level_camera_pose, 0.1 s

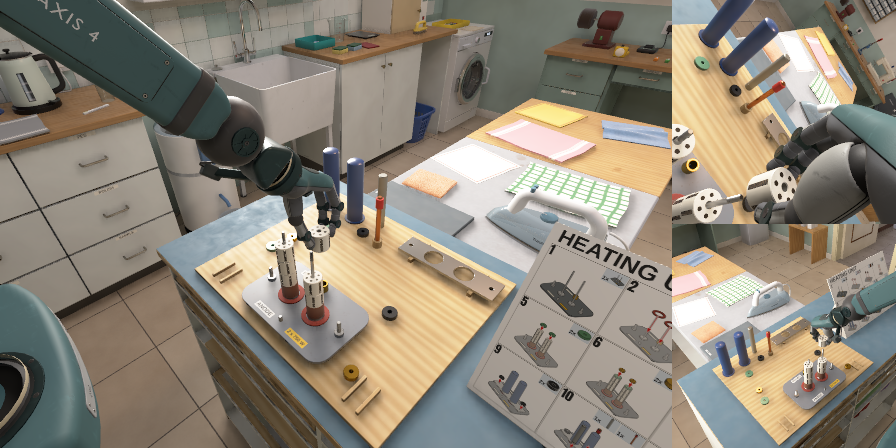R -34 370 470, 14 99 -10, 61 0 79, 26, tips 14 25 124, 24 65 126, 6 66 125. Base. Camera 592, -1 60 80, 100 2 0
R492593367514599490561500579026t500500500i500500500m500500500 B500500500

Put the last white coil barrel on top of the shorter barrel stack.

R491593367514599490561500579011t502513497i499491498m500495498
